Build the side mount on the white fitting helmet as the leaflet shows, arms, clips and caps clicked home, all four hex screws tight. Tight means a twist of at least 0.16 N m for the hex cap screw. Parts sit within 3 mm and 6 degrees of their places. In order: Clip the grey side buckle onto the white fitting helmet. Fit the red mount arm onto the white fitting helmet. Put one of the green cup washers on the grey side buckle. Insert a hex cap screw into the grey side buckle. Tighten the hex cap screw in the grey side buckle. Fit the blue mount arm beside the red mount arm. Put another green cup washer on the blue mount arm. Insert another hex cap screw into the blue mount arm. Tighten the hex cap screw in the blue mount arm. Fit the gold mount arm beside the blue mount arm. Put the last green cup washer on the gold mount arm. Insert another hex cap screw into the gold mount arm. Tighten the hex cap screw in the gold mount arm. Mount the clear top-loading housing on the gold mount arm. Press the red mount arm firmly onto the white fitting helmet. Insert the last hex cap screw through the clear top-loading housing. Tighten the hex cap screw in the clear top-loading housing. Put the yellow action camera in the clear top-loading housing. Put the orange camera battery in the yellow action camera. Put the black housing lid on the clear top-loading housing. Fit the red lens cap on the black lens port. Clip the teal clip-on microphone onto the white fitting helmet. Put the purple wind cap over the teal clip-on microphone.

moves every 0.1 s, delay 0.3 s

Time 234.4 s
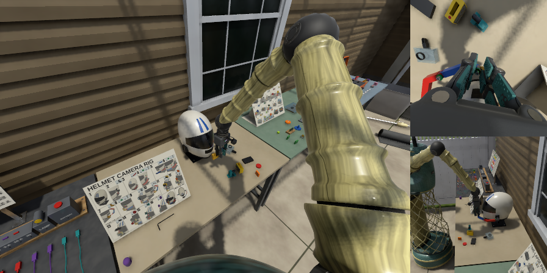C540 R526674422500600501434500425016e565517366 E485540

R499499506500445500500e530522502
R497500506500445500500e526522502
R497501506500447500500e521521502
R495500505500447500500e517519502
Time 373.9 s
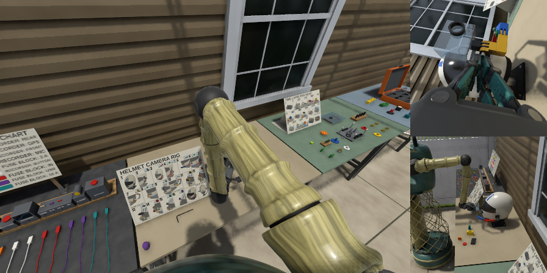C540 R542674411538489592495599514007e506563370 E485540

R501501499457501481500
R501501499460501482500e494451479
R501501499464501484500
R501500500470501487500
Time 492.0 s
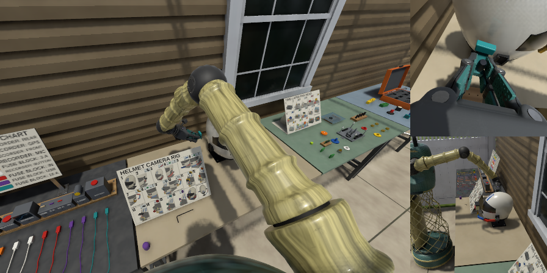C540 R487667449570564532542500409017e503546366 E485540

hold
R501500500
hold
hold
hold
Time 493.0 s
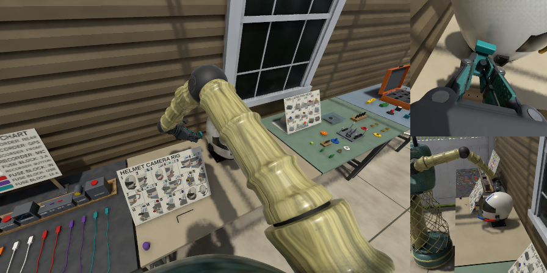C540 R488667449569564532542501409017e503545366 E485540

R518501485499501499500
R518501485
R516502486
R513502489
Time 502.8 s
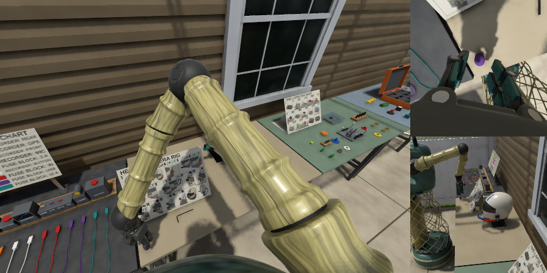C540 R434692313500600500596500473049e491540358 E485540

hold
hold
hold
R500503500
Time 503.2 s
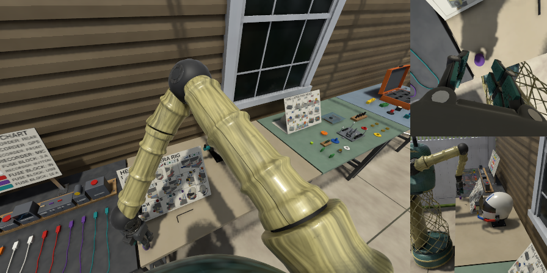C540 R435692313500600500596500473049e491540359 E485540

R502507501
R503511502499500500500
R502514503
R502517502e497515503
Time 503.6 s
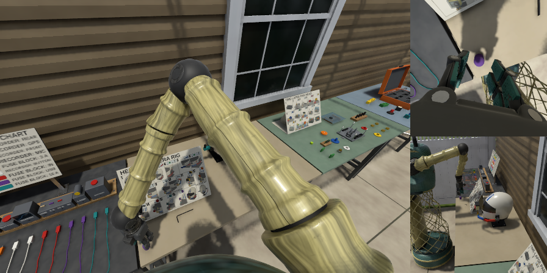C540 R435693313500600500596500473049e491540359 E485540

R501518501e497516503
R500516500e497514502
R500513500e497512501
R500509500e502511504
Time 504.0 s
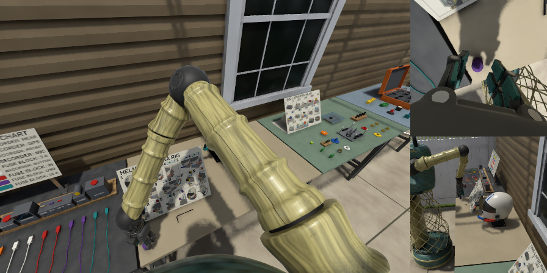C540 R436699314500600499596500473049e490545360 E485540

R500506499e504512505
Re504508504
hold
R500500500
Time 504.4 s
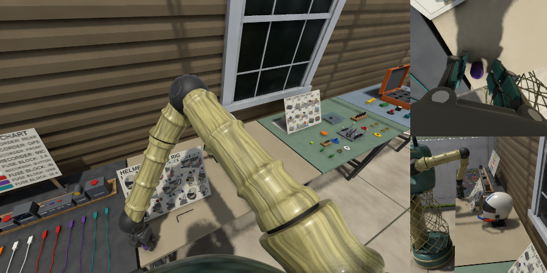C540 R436705315500600500596500473049e490551361 E485540

R500500500500500500460
R500500500500500500460
R500500500500500500460
R500500500500500500472
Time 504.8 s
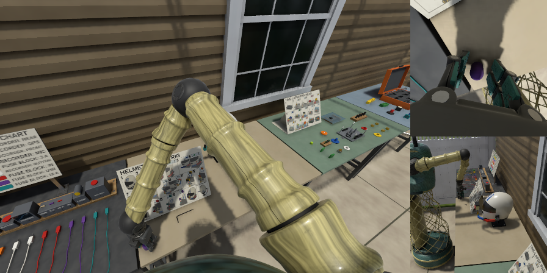C540 R436706314500600500596500473049e491553362 E485540

hold
hold
hold
hold
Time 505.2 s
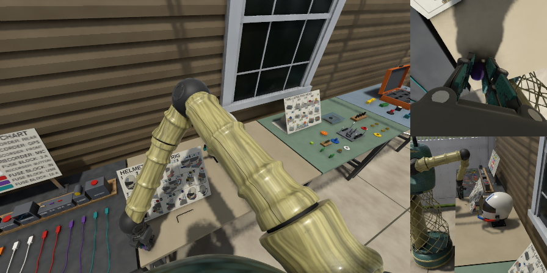C540 R436706315500600500596500473025e491553362 E485540

hold
hold
R500500499
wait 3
R500497500
R500493500
R503485503500504500500
R508478506501510500500e515482504
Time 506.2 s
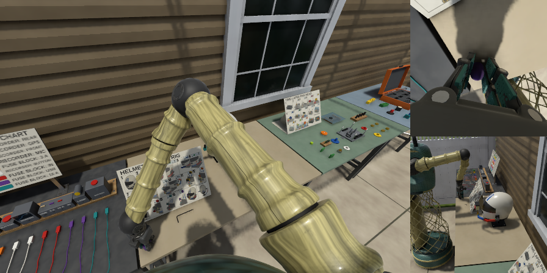C540 R436706314500600500596500473025e491553362 E485540

R514470512501517500500e527476508
R520464519501525500500
R526461525500531500500
R529459529500536500500e550465508
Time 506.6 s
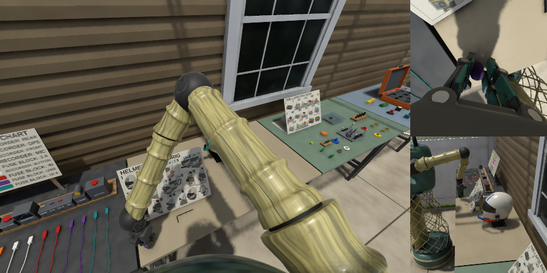C540 R437701315500600500595500469025e494548363 E485540

R529458532501537500500e553466506
R529458535501537500500e554467502
R529460537501537500500e553467498
R529461538501537500500e552469495
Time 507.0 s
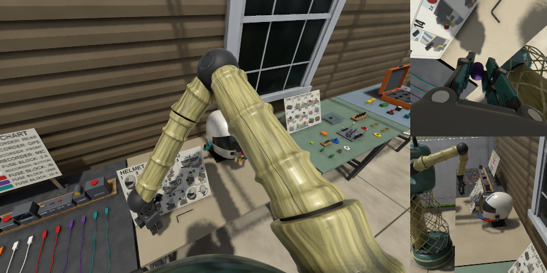C540 R448683326499600501570501429025e513533366 E485540

R528462539501537500500e551471493
R527463540501536500500e549474491
R526464542501535500500e546476489
R525465543501535501500e543478487
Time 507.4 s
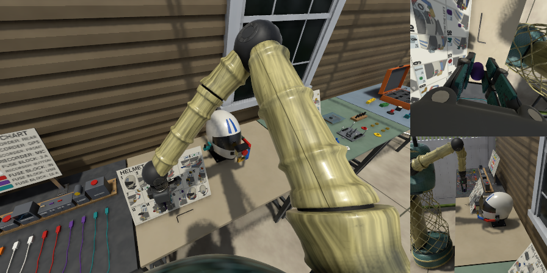C540 R461665341500600503521503402025e537519366 E485540

R525466545501536501500e540480486
R525469545501536501500e535484487
R525470547501537501500e530486487
R524473549501537501500e525488488
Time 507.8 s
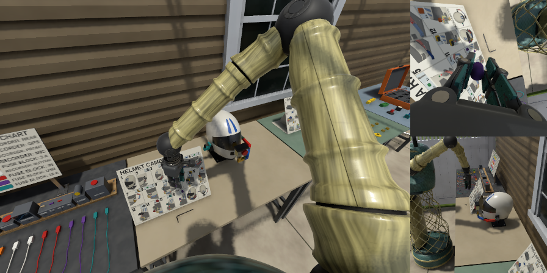C540 R472649360500600504467504406025e558508361 E485540

R522475550501538501500e519490490
R521479550501539501500e513493492
R520485550501538501500e506495495
R519490550501539502500e502499499
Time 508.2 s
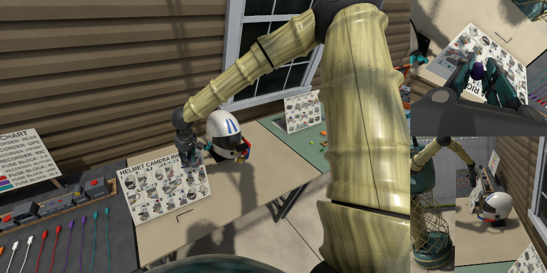C540 R483636380501600504422503438025e572502355 E485540

R517496550500539502500e496501502
R515503547500539502500e490505505
R512512544501539501500e485509509
R509520541500538501500e480513513
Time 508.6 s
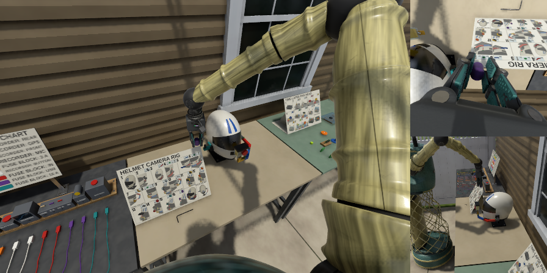C540 R493629402501600504400501494025e577501354 E485540

R506530538500538501500e475518516
R503538534500537501500e474524518
R501541527500532501500e474526518
R499538519500526501500e478523515
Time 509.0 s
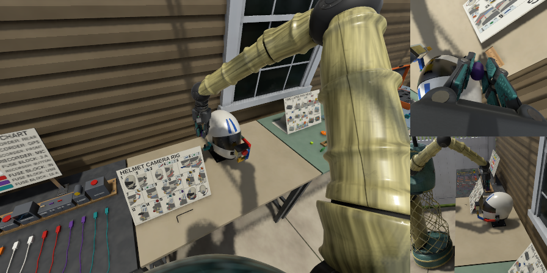C540 R499634422501600502414500551025e571505358 E485540

R498530511500519501500e483518511
R498519506501511500500e489512506
R498509502501505500500e494506503
hold
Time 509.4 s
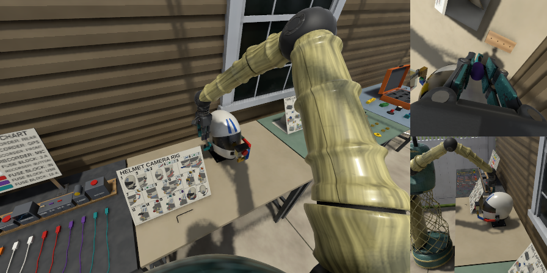C540 R500650434500600500449501586025e561516365 E485540

hold
hold
R500504499
R499508499
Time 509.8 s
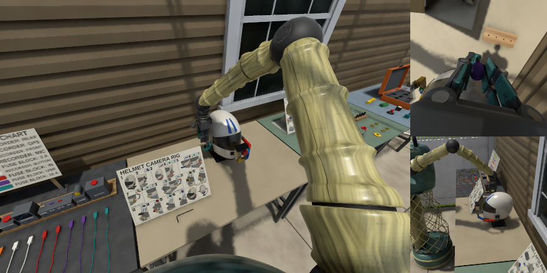C540 R499656436500600500458500591025e558519367 E485540

R499513500
R499516500
R500515500
R500512499
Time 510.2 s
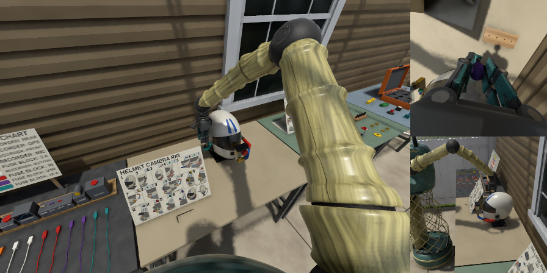C540 R499657436500600500458500591025e557520367 E485540

R499507499
R499503499
hold
hold
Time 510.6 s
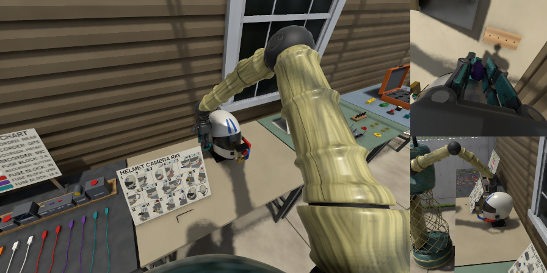C540 R499664436500600500458500591025e555524369 E485540

hold
R500500500
R500501500
R499502500
R499504500
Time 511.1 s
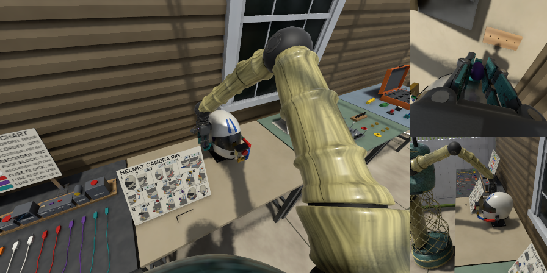C540 R499665436500600500458500591025e555524369 E485540

R500505499
R499505499
R499504499
hold
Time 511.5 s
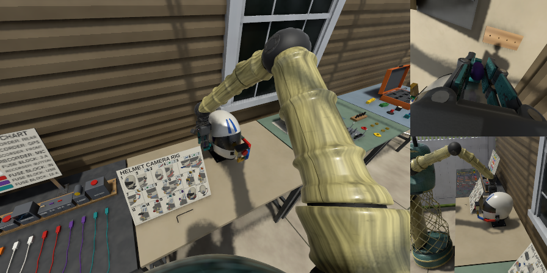C540 R499666436501600501458500591025e554525370 E485540

R499501498
hold
hold
R499504499e505506502
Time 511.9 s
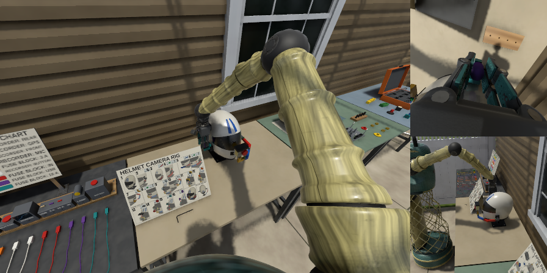C540 R499667436501600500458500591025e554525370 E485540

R499507499e504508503
R499510499
R499510499
R499509498
R498508498
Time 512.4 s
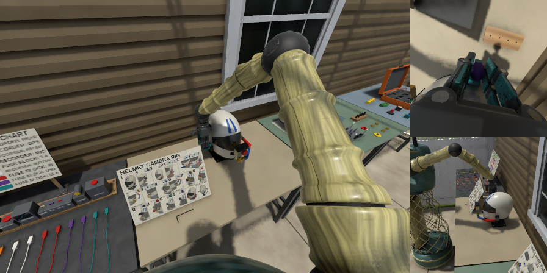C540 R500668436501600501458500591025e555527371 E485540

R498509498
R498510498
hold
R499509498499500501500
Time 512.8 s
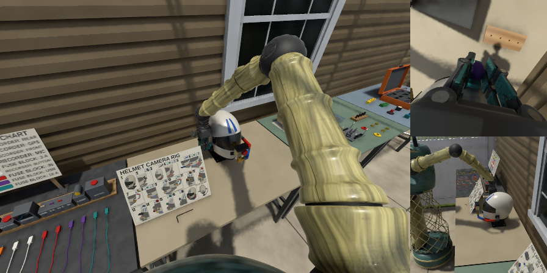C540 R499671437501600501458500591025e553529371 E485540

R499505498
R498500498
R498499498
hold
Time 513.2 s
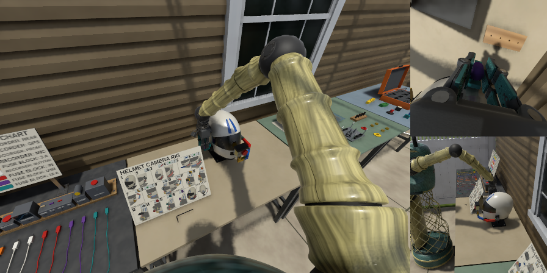C540 R500671437501600501458500591025e553529372 E485540

hold
R498498498
R498497499
hold
hold
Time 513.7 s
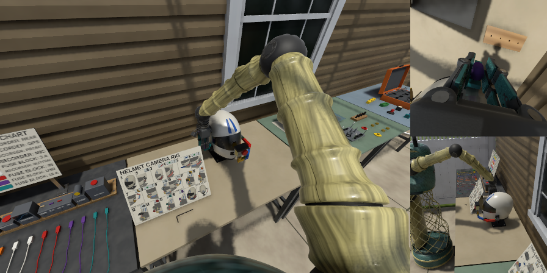C540 R500671436501600500458500591025e554528371 E485540

hold
R499498499
R499500499500500500518
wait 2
R499500500
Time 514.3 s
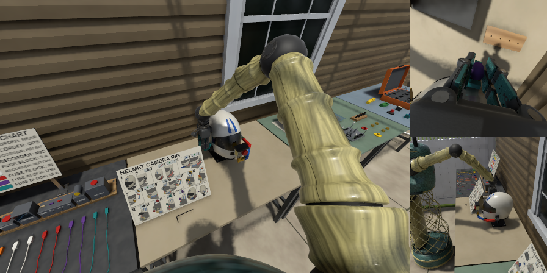C540 R500671436500600500458500591025e554528371 E485540

hold
R500496500
R500491500
R500485499
R500479499e507488495
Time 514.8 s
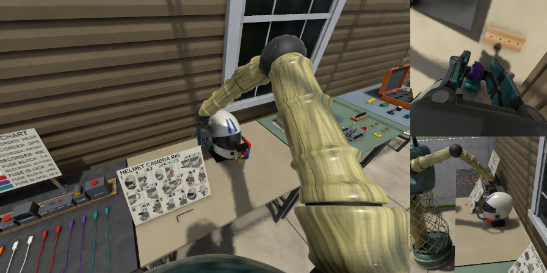C540 R499671436500600500458500591043e554529371 E485540

R499470499e509483493
R498463499500500500540e508479490
R497456498500500500540e507474487
R496450496500500500540e508471485
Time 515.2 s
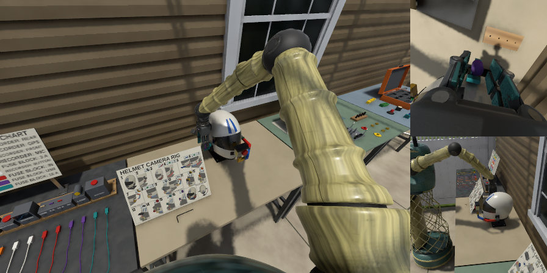C540 R500665436500600500458500591043e556525369 E485540

R495446494500500500540e508469483
R494446490499500500530e507469481
R494449487e506471481
R494452485e506472480
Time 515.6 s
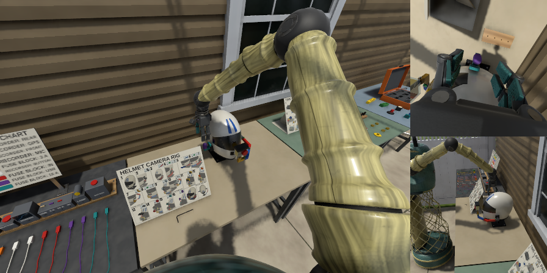C540 R498646435500600501458499591082e559513364 E485540

R494459484e505476482
R494466486e504480485
R496476490e503487490
R497486494e502492494
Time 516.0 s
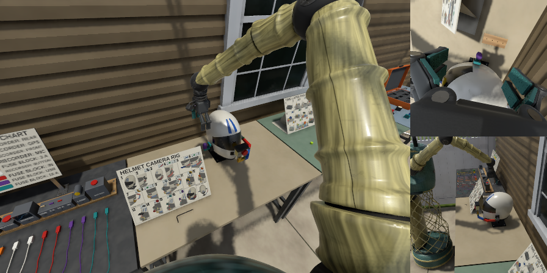C540 R496623430500600500458500591112e562500355 E485540

R499493498e500497497
Re500500499
hold
hold
